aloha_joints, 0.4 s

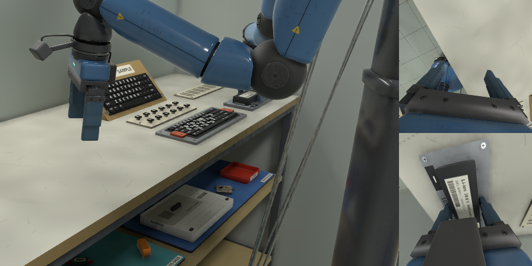R joints 88 19 65 -3 -79 -147, 87 -701 25, -6 -9 -99, 87 -50 0, 66. L joints -11 9 103 1 -106 -143, 503 132 165, 12 -4 -99, 43 -90 9, 94. Torso joints 805. Base. Camera 319 963 443, -3 -95 -32, -100 1 7
[-0.187, 0.166, 1.806, 0.017, -1.849, -2.496, 1.00, 1.529, 0.334, 1.128, -0.060, -1.371, -2.568, 0.70, 0.805, 0.000, 0.000, 0.000]

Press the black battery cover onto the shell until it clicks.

[-0.188, 0.166, 1.805, 0.017, -1.848, -2.496, 1.00, 1.530, 0.319, 1.235, -0.059, -1.461, -2.574, 0.27, 0.805, 0.000, 0.000, 0.000]
